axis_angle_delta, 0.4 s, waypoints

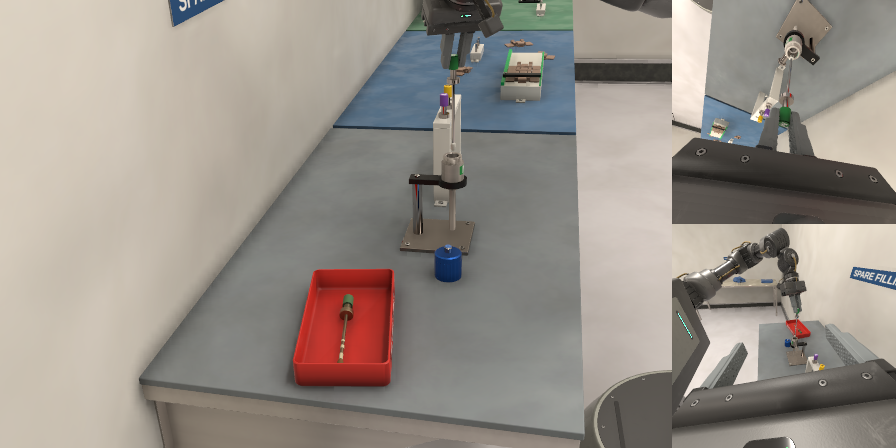R 396 -176 443, 21 97 -15, 96 -16 24, 110. L 540 191 329, 16 -44 -88, 94 34 0, 15. Camera 437 1433 662, 22 -87 -45, -97 -22 -6

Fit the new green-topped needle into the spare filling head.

right position: 0.0 0.0 0.0
left position: 0.1 0.0 -3.7; rotation: -0.17 -0.97 -0.18 0.1; gripper: 0.0
